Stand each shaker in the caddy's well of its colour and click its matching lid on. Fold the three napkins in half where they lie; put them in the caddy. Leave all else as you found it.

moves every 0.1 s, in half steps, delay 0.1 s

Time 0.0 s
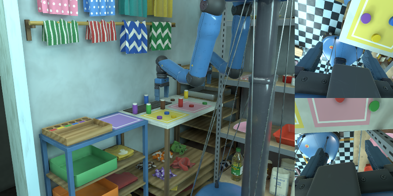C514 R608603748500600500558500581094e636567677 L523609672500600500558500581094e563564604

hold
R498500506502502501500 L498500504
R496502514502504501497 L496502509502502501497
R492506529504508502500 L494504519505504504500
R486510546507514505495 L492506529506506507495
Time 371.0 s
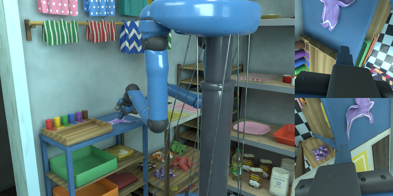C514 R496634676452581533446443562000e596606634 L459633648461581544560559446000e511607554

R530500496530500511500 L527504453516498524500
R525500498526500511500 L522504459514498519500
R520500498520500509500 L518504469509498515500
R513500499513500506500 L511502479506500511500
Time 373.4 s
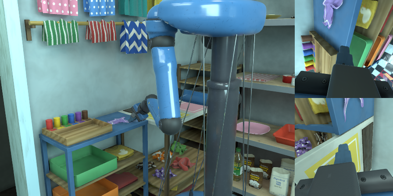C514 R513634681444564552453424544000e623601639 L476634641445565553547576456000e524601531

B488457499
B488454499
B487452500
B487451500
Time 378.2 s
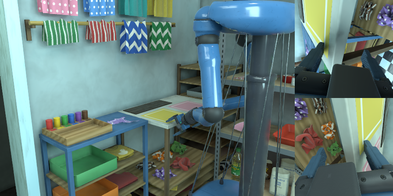C514 R574658711440557556459418539089e685600679 L537658672440557556541582461089e577599563

R514502489 L513502486
R514502489 L513502484
R515502487 L515502487
R516502487 L515502487
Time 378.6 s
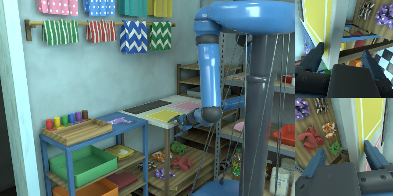C514 R577658709440557556459418539089e687599681 L540658669440557557541582461088e575598561

R515502487 L513502486
R514502489 L513502486
R511502490 L512502488
R509504493 L508502491
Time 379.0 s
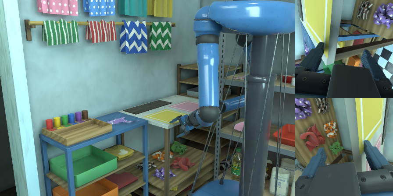C514 R580658706440557556459418539089e689598685 L543658667440557557541582461088e571597559

R509504495 L505502493
R506502496
L502502496
hold
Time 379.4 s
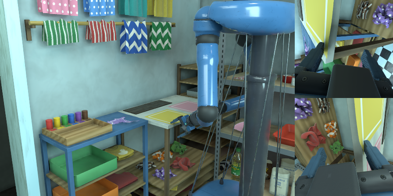C514 R581658705440557556459418539089e690597687 L544658666440557557541582461089e569597558

L501502498
hold
R502500501501500498487 L500500500498500499487
R499494502 L497494501
R497488503498500499475 L497488503500500500476
R496486505 L496486505
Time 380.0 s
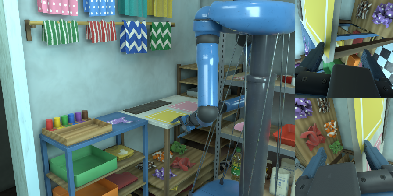C514 R581658705440557557458418539088e690597686 L543658666440557556542582461088e570597558

R496488505500500500464 L494488504500500500477
R493488506 L495492502
R495490507500500500478 L497496501498500499486
R496492505 L496492505
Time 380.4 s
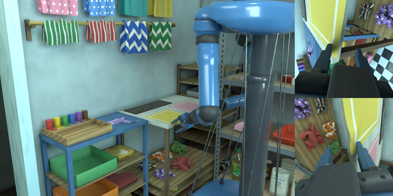C514 R580654707440557556459418539053e690597685 L542654667440557557541582461052e571597558

R497496503499500497487 L495496502498500499487
R497494503 L495492502
R498498504498500499490 L496496500497500497490
R498494504498500499500 L497494503
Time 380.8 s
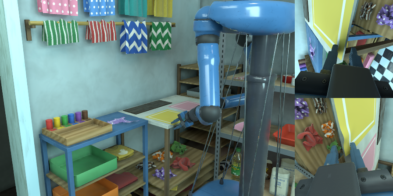C514 R579652707440557557459418539029e690597684 L541652668440556557541583461029e572597558

R499498502499500497491 L497496503498500499493
R497496503 L497494503
R497498503498500499496 L497494503500500500495
R497496503 L497494503
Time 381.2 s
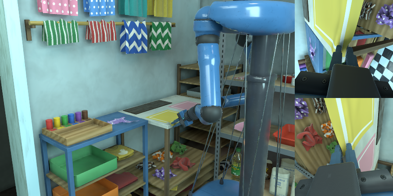C514 R578651708440557556459418539012e690597683 L541651668441557556542582460013e573597558

R497494503500500500495 L498494504500500500495
R497494503 L498494504
R497496501 L497494501
R499496502
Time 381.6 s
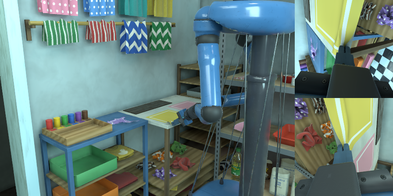C514 R578649709440557556459418539002e690597682 L540649669441557556542582460002e574597558

hold
R500500500
hold
hold
R500496500 L500496500
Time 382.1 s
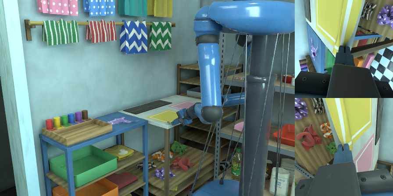C514 R577649709440557556459418539002e690597682 L540649669441557556542582460002e574597558

R500490500 L499490502
R499482502498500499500 L499482502
R497474503499500497500 L497474503498500499500
R496470505497500497500 L496470505497500497500
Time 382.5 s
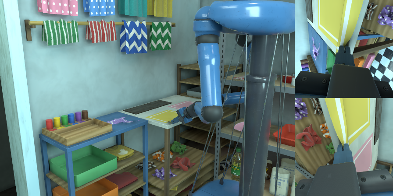C514 R577646709441558556458419540002e691597681 L540646669441558556542582460002e574597558

R493466506495500496500 L493466506495500496500
R491464507494500493500 L492464508494500493500
R490466509492500492500 L491466511492500492500
R488470512491500490500 L488470512491498492500
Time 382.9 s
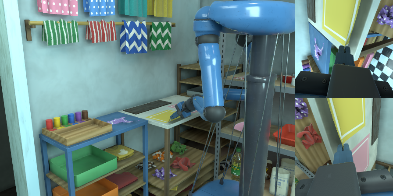C514 R576638710443563553455422543002e689598679 L538638671443562554545578457002e577597559

R487472514488502488500 L486472511488498488500
R487474514487502485500 L485474513487500485500
R485476515487500485500 L485474515485500485500
R482476516485500485500 L482476516485500485500
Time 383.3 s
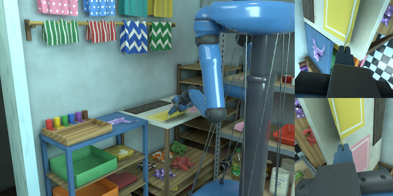C514 R573632713450572548448431550002e682601674 L535632674450572547552569450002e581601567

R482478516485500485500 L482478516485500485500
R481480518486500483500 L481482518486500483500
R481482518486500483500 L480482520486500483500
R479484519485500485500 L480484520485500485500
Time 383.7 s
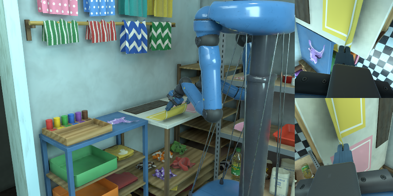C514 R569628717459583539440444557002e667605674 L531628678459583539560556443002e581605582

R478486521485500485500 L479486519485500485500
R478486521485500485500 L478488521485500485500
R478488521486500483500 L478488521485500485500
R478492521486500483500 L478490521485498485500
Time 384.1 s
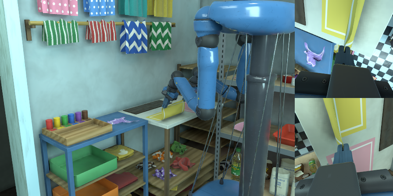C514 R564625722469591529434458562002e650607678 L526625682470591529566542437002e576607598

R477494523485500485500 L477492523485498485500
R477494523487500485500 L477494523487500485500
R477496523489500486500 L477496523486500487500
R479498519490502489500 L478498521488500488500
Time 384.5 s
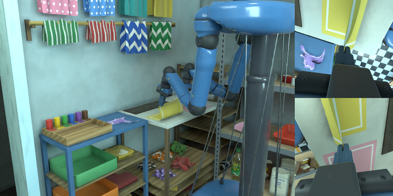C514 R559623727481596518430473566002e635606685 L521623687480596519570527434002e568606614

R482498516491500492500 L481500518491500490500
R488498512494500493500 L486500511494500493500
R492500508495500496500 L493500506
hold
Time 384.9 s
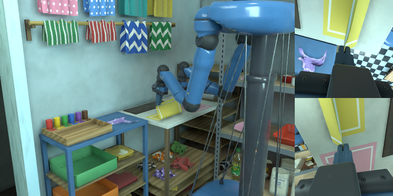C514 R555623730487598512429482568002e626604690 L517623691487598512572518432002e561604623

R500498500 L500500500500500500500
hold
hold
hold
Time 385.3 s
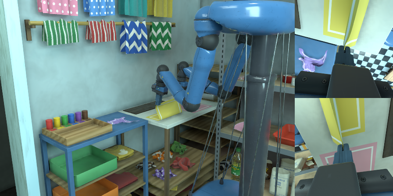C514 R555623730487598512428483568002e625603691 L517623691487598512572518432002e561603623

hold
hold
L500498500
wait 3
R497500503 L497500501
R493502506502500501500 L494500504
R489506510 L489504510502500501500
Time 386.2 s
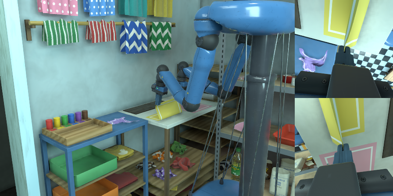C514 R554623731487598512428482568002e625603691 L517623691487598512572518432002e561603623

R485508515502500501500 L484508517
R480510520500500500500 L480510520
R478514521496500498500 L478512521496500498500
R478516521495500496500 L479516519495500496500
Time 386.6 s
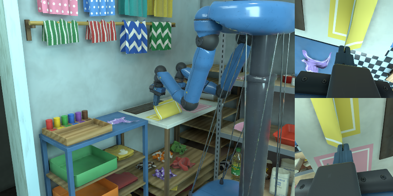C514 R551626734487598512428482567002e622602693 L513625695487598512572518432002e559602626

R480516520494500493500 L479516519494500493500
R481516518492500492500 L481518518492500492500
R482518516491500492500 L482518516491500492500
R483520514490500489500 L483520514490500489500
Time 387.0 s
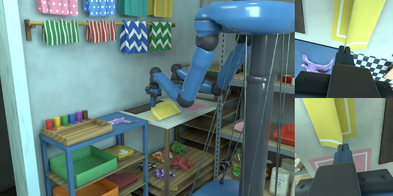C514 R546630739493599507428490568002e616599697 L508629699492599507572510432002e555599631

R485522513489500486500 L485520515489500486500
R488522512487500485500 L487522514487500485500
R488522512485500485500 L489522510485500485500
R489522510485500485500 L492520509485500485500
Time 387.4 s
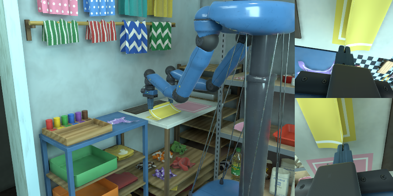C514 R543635742503600497427505569002e609594702 L505635702503600497573495431002e548595639

R491520507487500485500 L492520508485500485500
R493520506487500485500 L493520506485500485500
R495520507485500485500 L493520506487500484500
R496520505485500485500 L494522504487500484500
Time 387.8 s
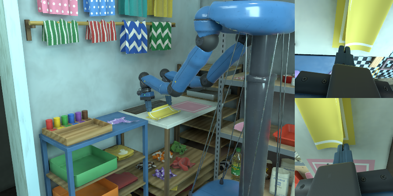C514 R541640743516598485429521567002e601587709 L503639704515598485571478433002e542587647

R496522505485500485500 L496522505485500485500
R494522504487500485500 L496520505486500487500
R497518503490500489500 L497518503490500489500
R500512500492500492500 L500514500492500492500
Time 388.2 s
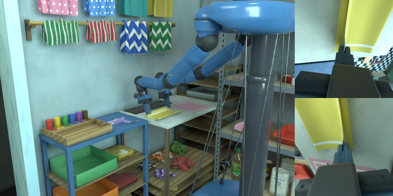C514 R540645744527593475432537564002e591576716 L502644705526593475568463436002e534577655

R501508498495500496500 L500508500495500496500
hold
hold
hold
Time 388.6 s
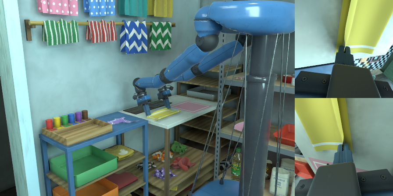C514 R540646744529591472433540563002e587569719 L502646705529591472566459437002e531570660

R500498500500500500514 L501498498500500500514
R500496500 L500496500
R498494504 L498496504
R496494505500500500522 L496494505500500500522
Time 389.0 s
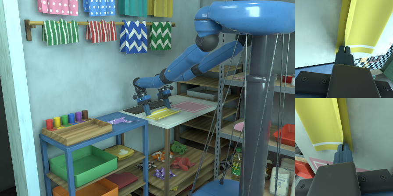C514 R540646744529591472433540563002e587569719 L502646705529591472566459437008e531570659

R496494505 L496492505
R496492505500500500507 L494492504500500500504
R496490505 L496490505
R497488503 L497488503
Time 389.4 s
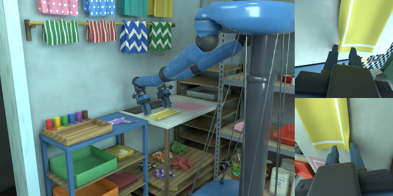C514 R539644746529591472433540563028e585566720 L501644706529591472566460437028e530568661

R497488501503500503500 L499488502503500503500
R500486500508500508500 L500486500508500508500
R503482497512500512500 L503482497512500512500
R504476495517500516500 L504476495517500516500
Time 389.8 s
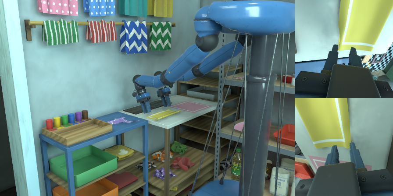C514 R538642746525594476432535564028e588571718 L500641706525594476568465436028e532572658

R505474493520500520500 L507474494520500520500
R508474491521500522500 L508474491519500521500
R514474489521500522500 L511474490520500524500
R515474487521500522500 L515474487523500523500
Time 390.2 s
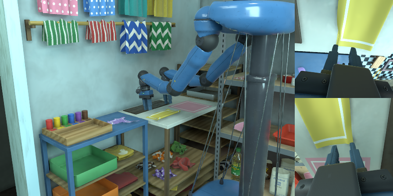C514 R540636745510599491428514568028e599586709 L502635705510599490572486432028e541586648

R512480488518500519500 L514480489518500519500
R508486492511500514500 L508486491510500513500
R503494497 L504492495506500507500
R503500499502500501500
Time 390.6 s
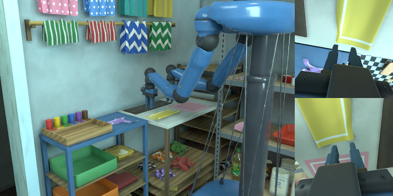C514 R542631742497600502427497569028e609595702 L504631703498600502573503431028e549595639

R500500500
hold
hold
hold
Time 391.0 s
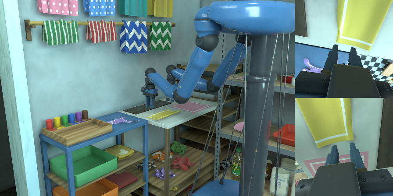C514 R542632742497600503427496569028e610595702 L504631703497600502573504431028e549595638

R504498502499508502492 L504500500502500501472
R510498502500520504500 L508502501503500503500
R518496503501534507500 L515502500505500504500
R526496505500548509500 L522500501506502507500
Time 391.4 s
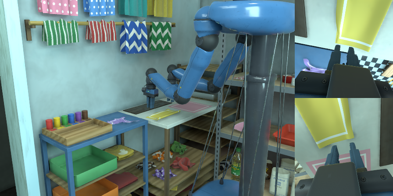C514 R543631743495600503435495576026e611596701 L506632703496600504573506431011e550596637

R534494506500562511500 L530500500509502508500
R538492508501572513500 L537502501513502510500
R538492508500574515500 L541504500512502512500
R540494509500572515492 L545504502513500515500
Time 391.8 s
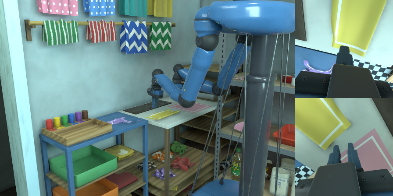C514 R551630744488599508480490597020e619600699 L513632703489599512571516431000e556600632

R541494507500572515500 L545502502516500513500
R539496506497572516500 L546502500514502513500
R539498506496572520500 L544502499514502513500
R540498504492570523500 L545502502514502513500
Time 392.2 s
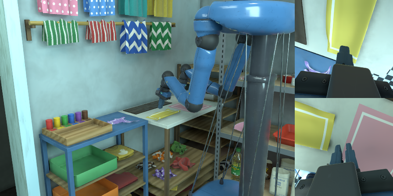C514 R560629746482597515536493593012e628603694 L523633703479595523568531433000e565604623

R540498502491570525500 L545502502514502513500
R540500504493570525500 L545500502515502515500
R538500503494570524500 L546500500515502515500
R539500501491568525495 L548502501516502513500
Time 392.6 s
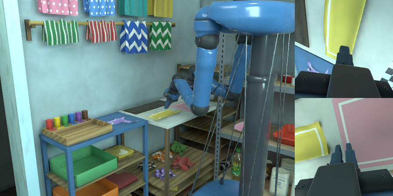C514 R569629747473594522579509561012e638606688 L533633704469589533563546437000e571606613

R540502502490566528500 L548502501516502513500
R540504502488566532500 L546502500514502513500
R541504500487564536500 L546502500514502513500
R541504500487564540500 L545500502514502513500
